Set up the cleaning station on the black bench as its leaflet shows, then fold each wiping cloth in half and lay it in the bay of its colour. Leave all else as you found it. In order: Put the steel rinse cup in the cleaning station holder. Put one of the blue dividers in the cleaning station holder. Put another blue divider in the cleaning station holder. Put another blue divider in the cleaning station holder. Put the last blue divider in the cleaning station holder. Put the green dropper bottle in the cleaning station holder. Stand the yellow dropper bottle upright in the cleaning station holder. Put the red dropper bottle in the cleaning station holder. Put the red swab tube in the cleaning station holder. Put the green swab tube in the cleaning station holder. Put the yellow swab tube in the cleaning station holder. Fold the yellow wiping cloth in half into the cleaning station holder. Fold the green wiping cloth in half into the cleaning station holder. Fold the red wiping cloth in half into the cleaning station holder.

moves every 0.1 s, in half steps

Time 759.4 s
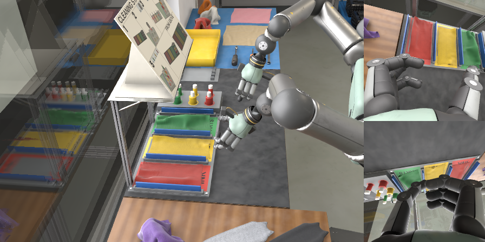C536 R545726597461592492487486402000t500500645i523511608m500511608r477511608e623655655 L518726535431570519513486598109t500598631i523489608m500471646r477489608e560645456

hold
hold
hold
hold
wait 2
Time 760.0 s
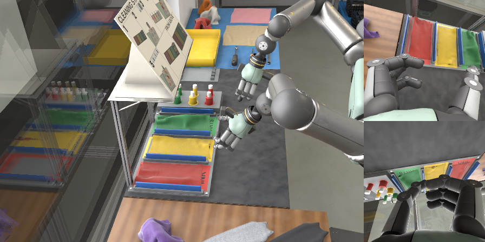C536 R545725597461592492487486402000t500500645i523511608m500511608r477511608e623655655 L518726535431570519513486598109t500598631i523489608m500471646r477489608e560645456

Lt500499501i500499504m500497501r500499504
Lt500493505i500490521m500487503r500490521
Lt500486510i500466537m500471503r500467537
Lt500481512i500450532m500467500r500450532
Lt500483510i500449515m500470497r500449515
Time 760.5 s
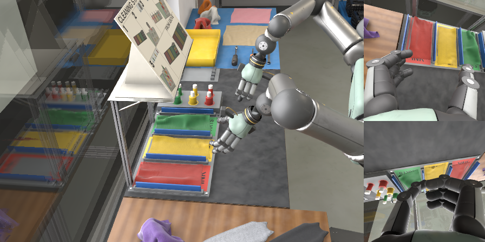C536 R545725597461592492487486402000t500500645i523511608m500511608r477511608e623655655 L518726535431570519513486598124t500587639i523458645m500445650r477459645e560645456

Lt500489506
Lm500490498
Lt500497501i500495499r500495499
hold
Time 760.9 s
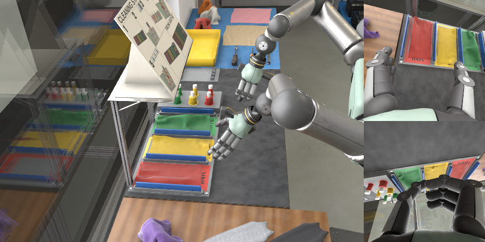C536 R545725597461592492487486402000t500500645i523511608m500511608r477511608e623655655 L518726535431570519513486598126t500575645i523426647m500426647r477426647e560645456

Rt500496501i500501504m500501504r500501504
Rt500478506i500509521m500510521r500509521
Rt500452507i500533537m500534537r500533537
Rt500436500i500549532m500550532r500549532
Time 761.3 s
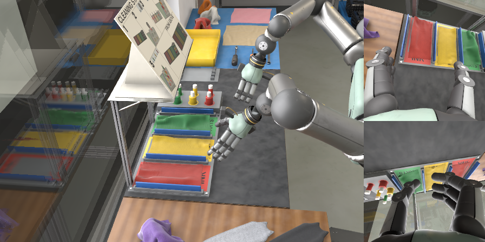C536 R545725597461592492487486402042t500472653i523531640m500532640r477531640e623655655 L518726535431570519513486598126t500575645i523425647m500426647r477426647e560645456

Rt500449496i500551515m500551515r500551515
Rt500463492
hold
Ri500505499m500505499r500505499
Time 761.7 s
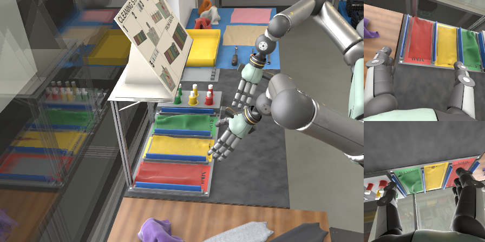C536 R545725597461592492487486402126t500427646i523572647m500573647r477573647e623655655 L518726535431570519513486598126t500575645i523425647m500426647r477426647e560645456

hold
Rm500501500
hold
hold
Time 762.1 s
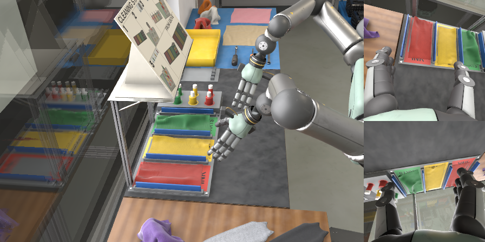C536 R545725597461592492487486402126t500425645i523574646m500574647r477574647e623655655 L518726535431570519513486598126t500575645i523425647m500426647r477426647e560645456

hold
hold
hold
hold
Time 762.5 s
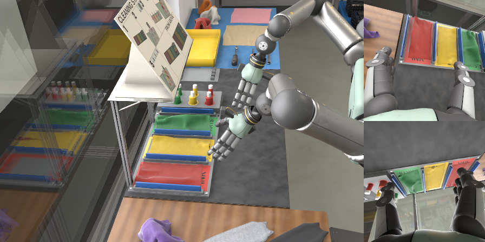C536 R545725597461592492487486402126t500424645i523574646m500574647r477574647e623655655 L518726535431570519513486598126t500575645i523425647m500426647r477426647e560645456

hold
hold
hold
hold
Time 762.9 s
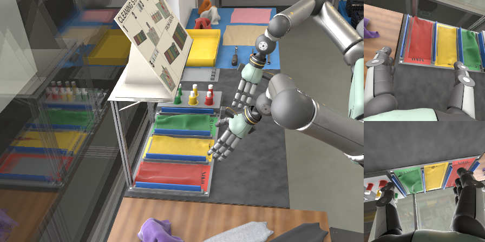C536 R545725597461592492487486402126t500424645i523574646m500574647r477574647e623655655 L518726535431570519513486598126t500575645i523425647m500426647r477426647e560645456

done
